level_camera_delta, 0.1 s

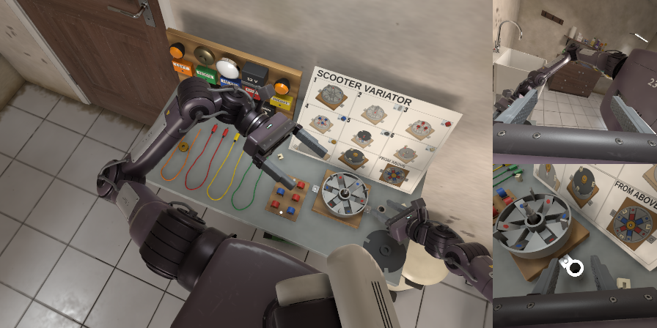R 399 1038 318, -36 68 63, 87 0 50, 46. L 110 655 289, 74 7 -67, -62 -31 -72, 110. Base. Camera 1093, -1 91 41, 100 1 0

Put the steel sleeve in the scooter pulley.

R500504500500500500500 L500500500500500500500 B500500500
